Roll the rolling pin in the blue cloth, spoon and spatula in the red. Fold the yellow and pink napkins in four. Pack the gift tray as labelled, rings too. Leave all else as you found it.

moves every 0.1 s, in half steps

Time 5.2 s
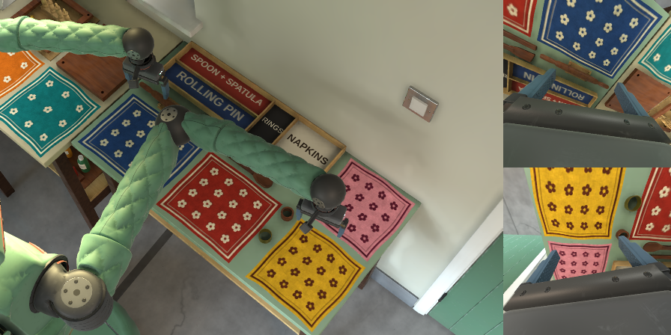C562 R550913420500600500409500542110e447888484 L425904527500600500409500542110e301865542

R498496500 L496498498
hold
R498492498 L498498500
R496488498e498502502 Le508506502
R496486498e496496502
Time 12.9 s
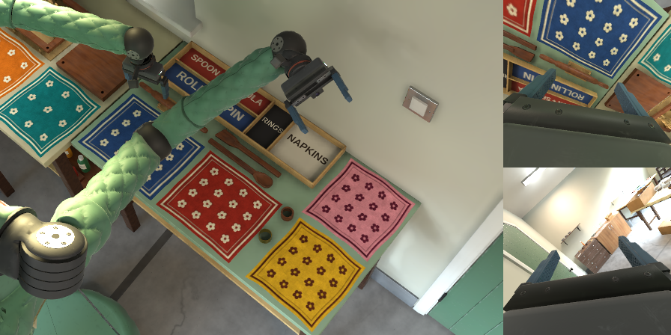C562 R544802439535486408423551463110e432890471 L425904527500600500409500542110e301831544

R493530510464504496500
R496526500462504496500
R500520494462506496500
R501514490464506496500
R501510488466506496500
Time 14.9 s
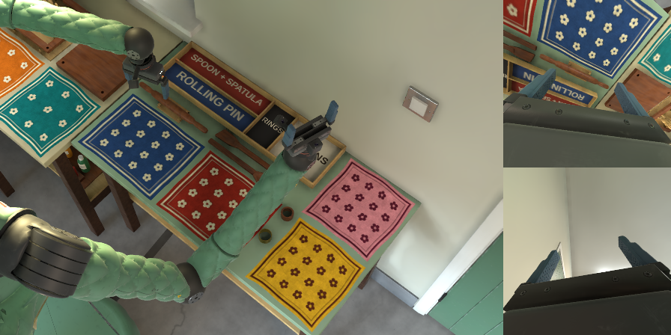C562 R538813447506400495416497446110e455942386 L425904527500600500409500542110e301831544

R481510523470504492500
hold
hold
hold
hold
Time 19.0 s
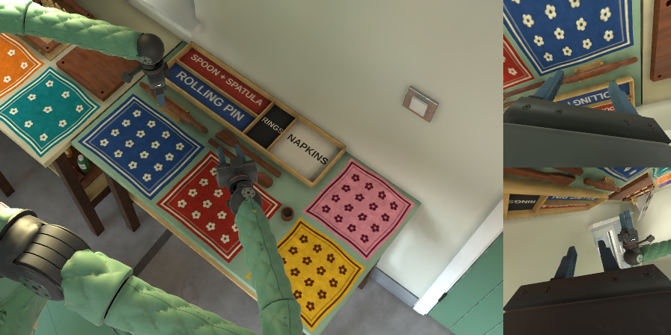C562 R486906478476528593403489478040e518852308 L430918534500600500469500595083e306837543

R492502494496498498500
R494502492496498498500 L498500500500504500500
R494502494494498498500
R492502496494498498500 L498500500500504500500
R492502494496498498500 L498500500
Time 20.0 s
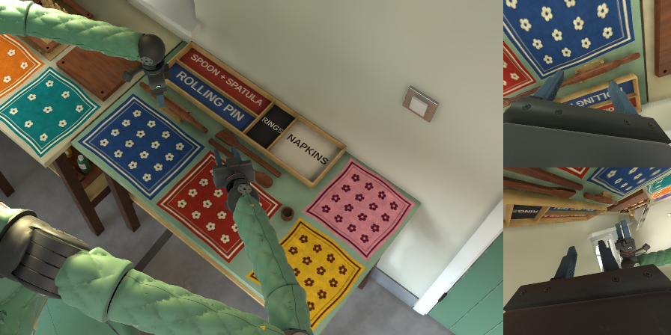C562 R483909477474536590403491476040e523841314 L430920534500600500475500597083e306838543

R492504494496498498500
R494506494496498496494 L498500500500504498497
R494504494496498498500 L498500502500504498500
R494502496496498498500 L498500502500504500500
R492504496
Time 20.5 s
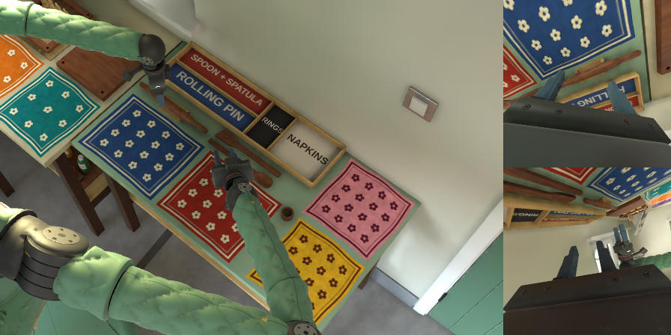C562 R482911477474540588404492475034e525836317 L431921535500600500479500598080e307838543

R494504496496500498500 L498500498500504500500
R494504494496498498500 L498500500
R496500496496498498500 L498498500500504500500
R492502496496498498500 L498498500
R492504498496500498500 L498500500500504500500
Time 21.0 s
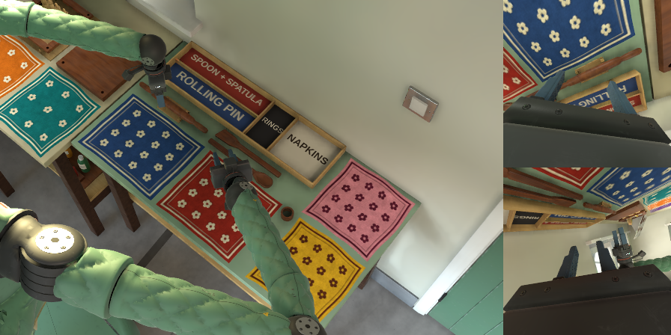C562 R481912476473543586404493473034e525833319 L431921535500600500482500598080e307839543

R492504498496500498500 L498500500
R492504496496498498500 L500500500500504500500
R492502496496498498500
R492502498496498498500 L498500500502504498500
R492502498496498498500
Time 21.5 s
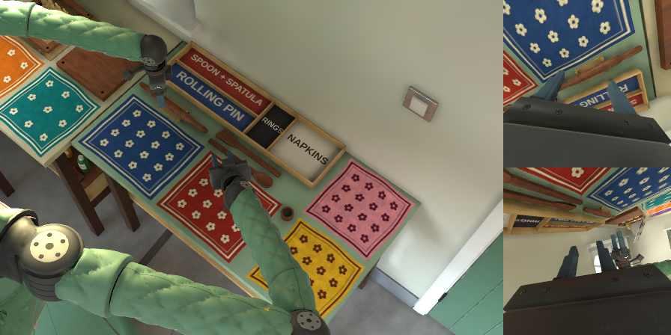C562 R480913476473547584404494473034e526830321 L431922535500600500486500599080e307839543

R492502498496498498500 L498500500500504500500
R492502498496498498500
R494502498496498498500 L498500500500502500500
R494502498496498498495 L498500502500504500497
R490504495492498496500e507492524 L500502502500508500500
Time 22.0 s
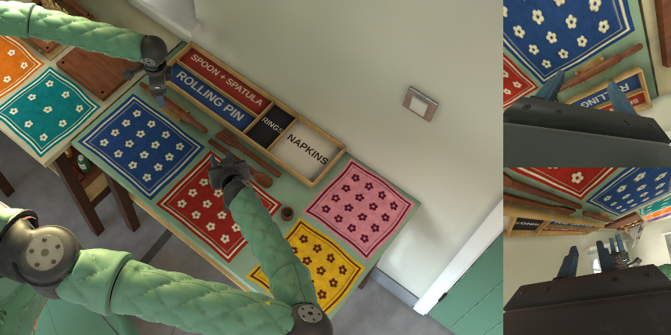C562 R479915475472550582404495471034e527827323 L432923536500600500489500599080e308839543

R486506493490496495500e508486529 L500504502500510500500
R486508491490496495500 L500504502500510500500
R488506493490496493500 L500504502500508498500
R486508493488494493500 L500506502500508498500
R484508491484492491500e508474542 L500506504500514500500
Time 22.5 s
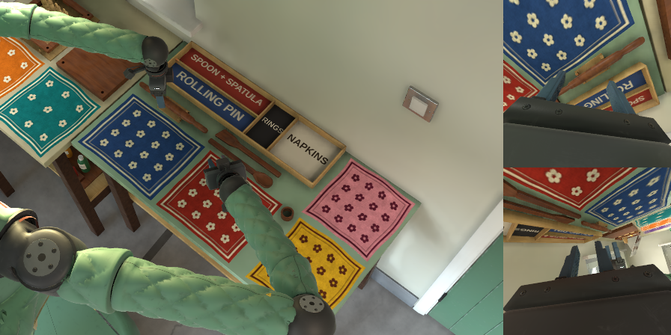C562 R477917474472559575406497467029e528822328 L432925537500600500498500600077e308840542

R481510485479490487500e510476543 L504510506500522500497e524508495
R475510479473486484500e510480543 L506514506500526500500e522506495
R473506476471484484500e508488542 L506514508502526500500
R473502475471482484500e508494534 L504518506502526500495
R477494477471482482500e508500534 L504514506500526500500
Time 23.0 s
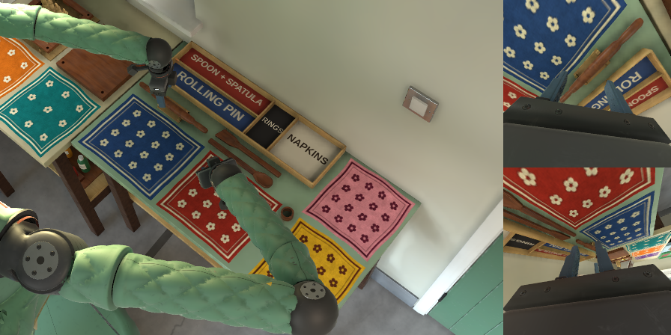C562 R471920468473579555410500455029e529820333 L434929539500600500521500598070e311841542

R481490477473482482500e506506536 L504514506500526500497
R483486475473480482500e506508534 L504514506500524498500
R487478473473480482500e506504532 L504512506500524498497
R489472475475482481500e506504534 L502510506500524500500
R491468475475480481500e506494542 L502508504500522500497
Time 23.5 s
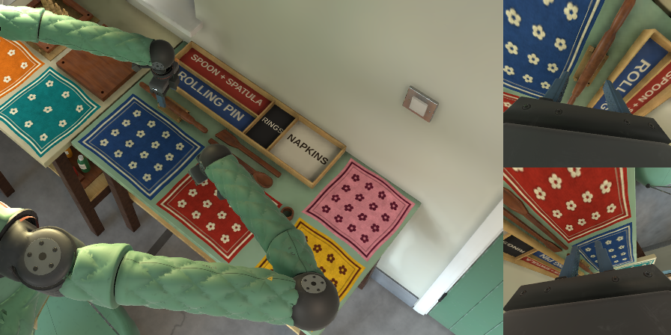C562 R468915462480594529420502440029e530821338 L436934541500600500544500590064e313843541

R493464476475480481500 L500508504500520500500
R497456478475482481500 L500504504500520500500
R499452480475482479500 L500504500500518500500
R501452482479482479500 L500502500502518498495
R503458486483486483500 L500502500502518498500
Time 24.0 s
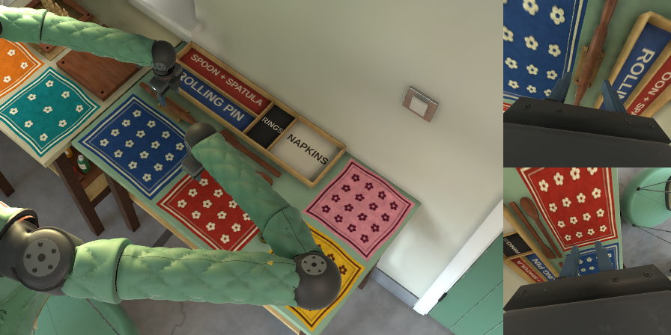C562 R468905456496600505433501426029e531816348 L436936542500600500560500580056e314844541

R501470490489492489500 L498500500500512500500
hold
L498496498500502500500
hold
hold
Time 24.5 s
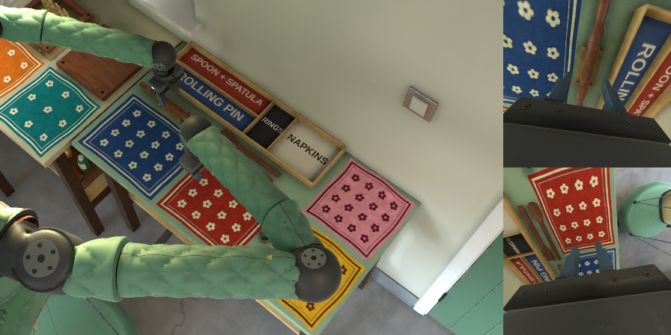C562 R469901455500600500436500424029e531814350 L437936542500600500564500576056e315844541

hold
hold
R498498500 L494494498
R498498502
hold
hold
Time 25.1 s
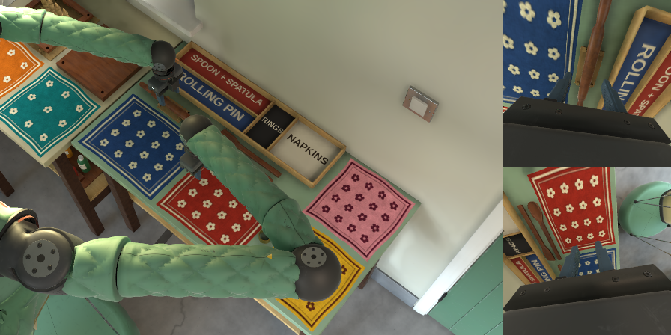C562 R469901455500600500435500424029e531814351 L436936542500600500564500577056e314844541

L498502500
L498508500500500500497
L498516498
L498522498
L500526500
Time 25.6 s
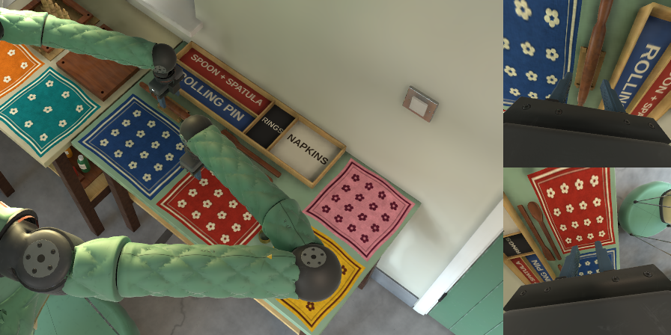C562 R469901455500600500435500424029e531814350 L436940542500600500564500577053e315846540

L500530500
L500534500e519522491
Re499498514 L498532500
L500526500500500500497
L498524498
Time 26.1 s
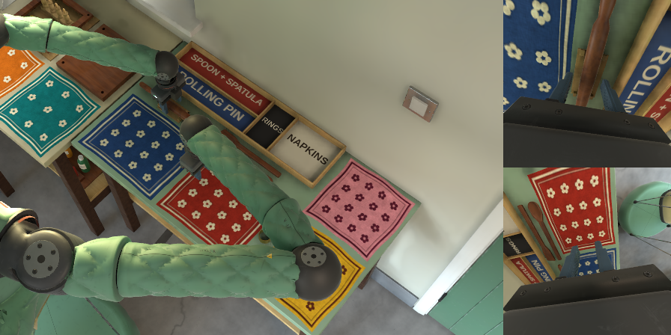C562 R469901455500600500436500424029e531813351 L437949542500600500564500576053e317851539

R496498498 L498518498
L498510500
hold
hold
hold
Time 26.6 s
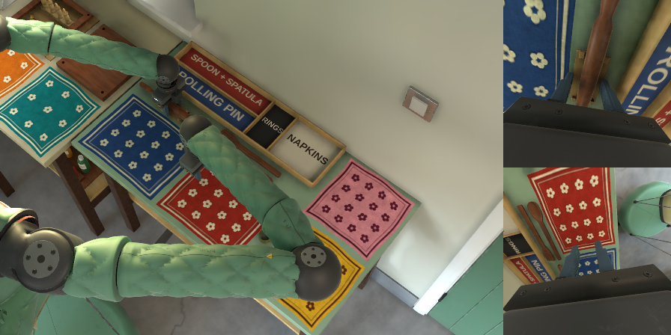C562 R468901455500600500435500424029e531814351 L437952542500600500564500576050e318853538

L498496498500500498494
hold
L498498500
L498498500500500500494
hold
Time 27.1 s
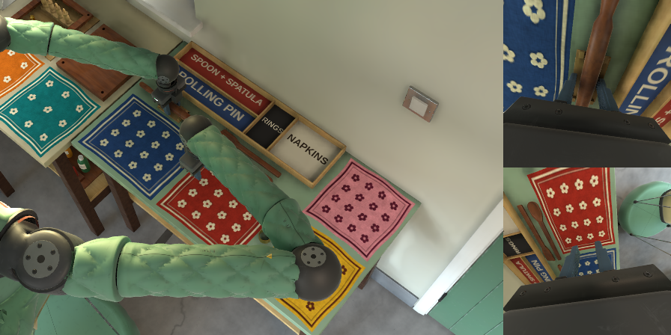C562 R468901455500600500435500424029e531814351 L437953542500600500564500576038e317853538

L498496498500500500494
hold
L498496500502500500494
hold
L498498500500500500494
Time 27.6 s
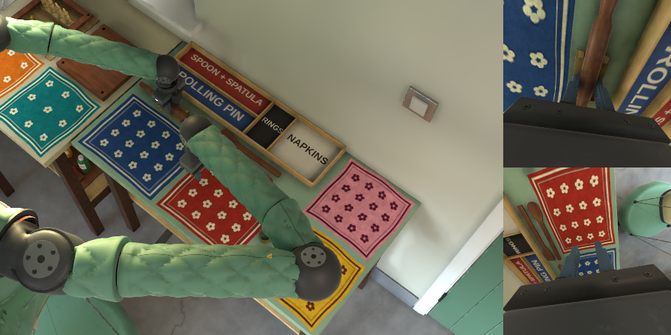C562 R468901455500600500435500424029e531814351 L437952542500600500564500576027e318853538

hold
hold
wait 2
L498490498
L496482498
L496474498
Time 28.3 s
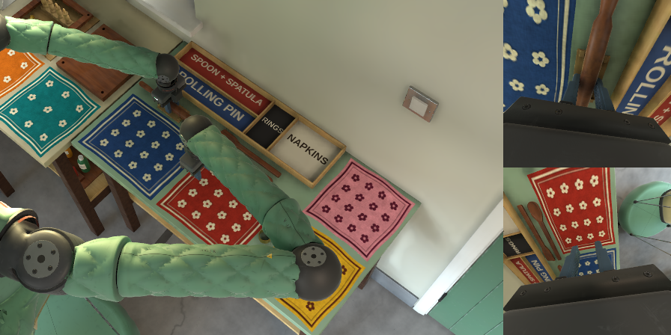C562 R469902455500600500435500424029e531814351 L437951542500600500564500576027e317852539

L498470498
L498468498
L496472496
L491478489
L483484481
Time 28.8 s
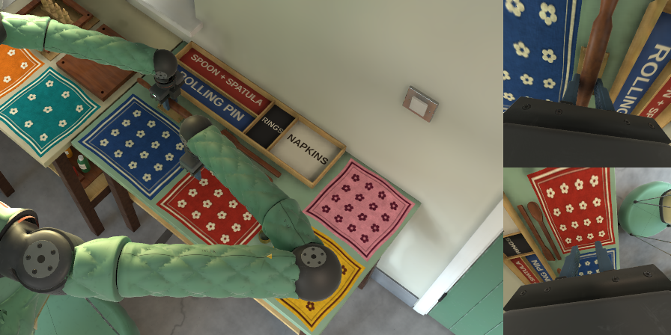C562 R469901455500600500435500424029e531814351 L436944540500600500564500576027e315849540

L476486469e490494503
L468488456
L461488448
L457490446
L457492446
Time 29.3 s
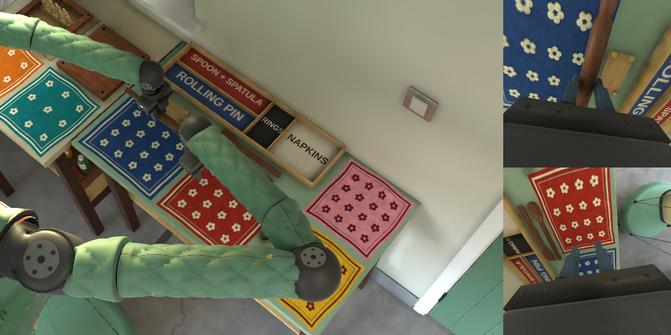C562 R468901455500600500435500424029e531814350 L427942527500600500564499576027e308847542

L459496448e486504501
L459500448e486502501
L461502448e484504501
L459506446
L459510446
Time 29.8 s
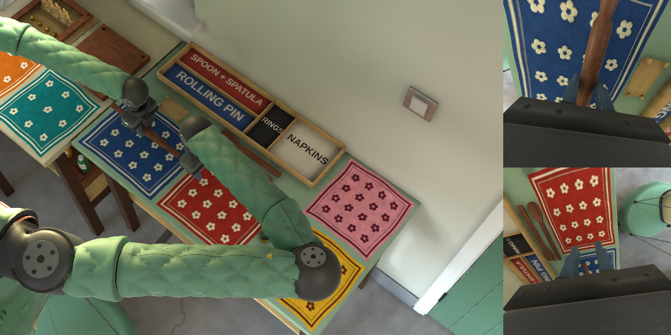C562 R468901455500600500435500424029e531813351 L416944513500600500564500576027e301847542

L461512450
L462514454
L472514466
L481514475
L489512485e506508498
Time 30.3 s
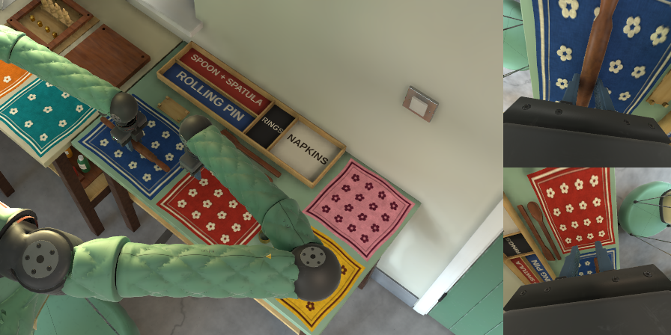C562 R468901455500600500435500424029e531813351 L409948503500600500564500577027e296851542

L492510494
L496510498
L498510498
L498510498
L496508498
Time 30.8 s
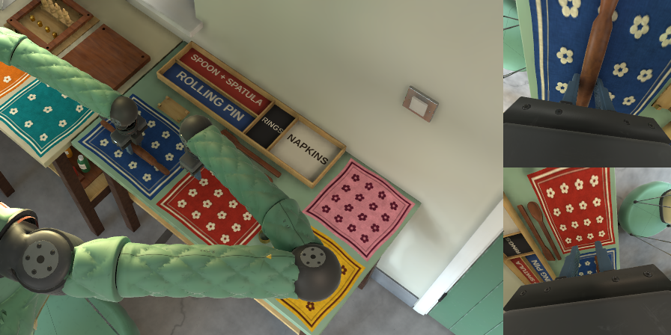C562 R468901455500600500435500424029e531814351 L409952503500600500564500576027e297852542

L496506498
L498502498
hold
hold
hold
R494498500
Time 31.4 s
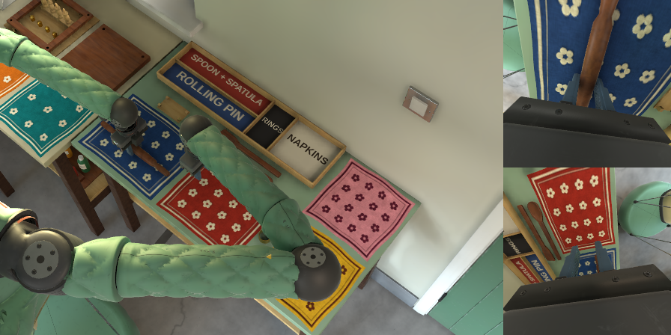C562 R468902455500600500435500424029e531814351 L409953503500600500564500576027e297853542

R488502501500498500503 L496498500500500500509
R482508505
R477512509 L498498500500500500513
R469516512
R463520514 L498496498
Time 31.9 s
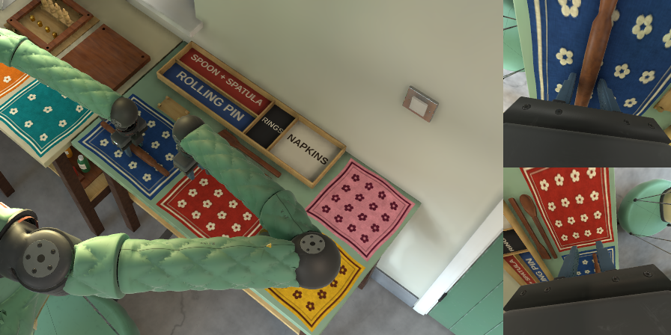C562 R463905457500600500436500423032e532814357 L409953503500600500564500576040e297853542

R459524514e498496564 L496488498
R455526516 L496478498
R451528517 L496468498
R447532519500502500503 L494462498
R447534521 L494464500
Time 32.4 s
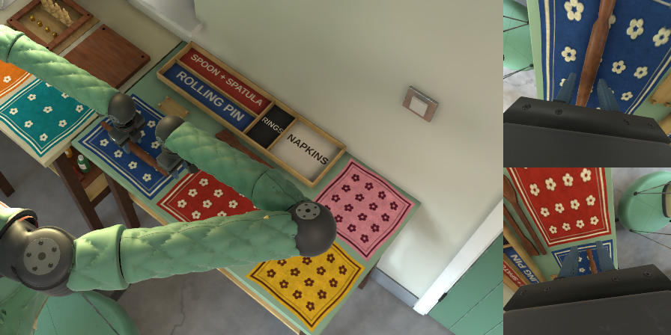C562 R450914463500600500436500424035e531815375 L408946503500600500564500576040e296850542

R447536519 L492474500
R445538519e488516579 L488484499
R443538519e481518585 L482494499
R443538519 L472500502
R445538519 L462502504e474500501
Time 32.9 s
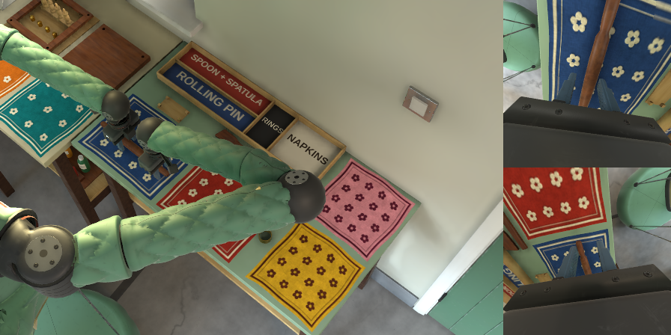C562 R435926468500600500436500424035e527819396 L403944503500600500564500576040e291848543

R449538517502500500503 L456502504e466496502
R451538515 L452502503e458498502
R453538513 L448502505e454502499
R459534514 L448502505e454500499
R465532510 L448506505e456502498
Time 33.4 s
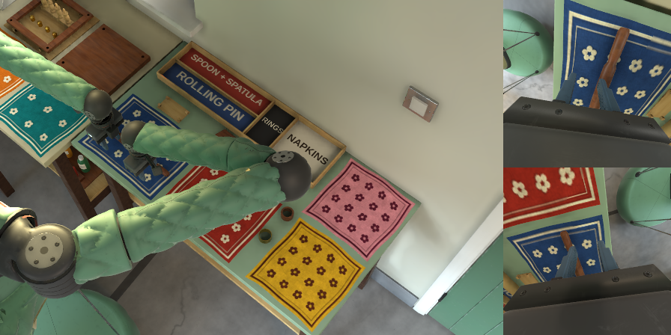C562 R424937473500600500435500424038e521827412 L390945505500600500564500576040e279847543

R470530506 L450506505e456500498
R476528505 L454504505
R482526501 L460504502
R488524497 L470506502
R492522498 L478506501
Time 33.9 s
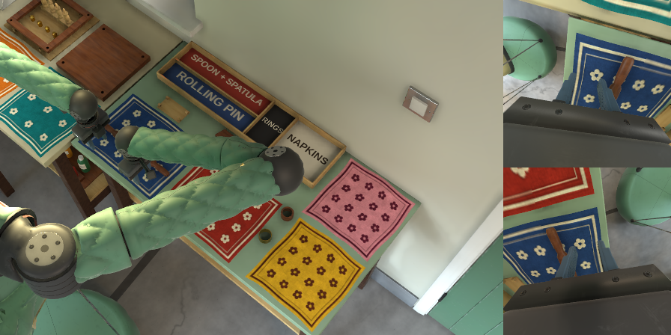C562 R419944473500600500436500424038e517833419 L379948506500600500564500576040e268847542

R492522498 L486508499
R492524496 L492510498
R494522496 L494510498
R496516498 L496510498
R496512498 L496510498
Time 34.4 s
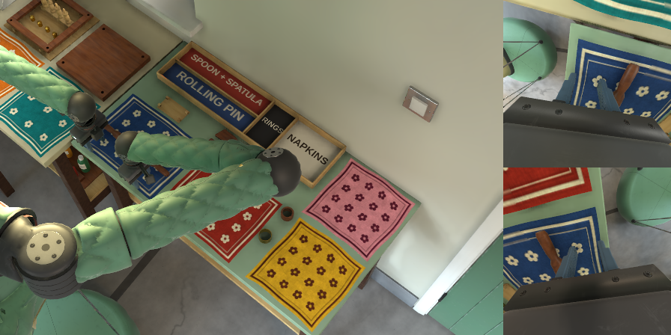C562 R417951473500600500436500424038e516838420 L378951506500600500564500576040e266848541

R496506498 L496506498
hold
R498498498 L500498500
hold
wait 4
R500498498 L500498498
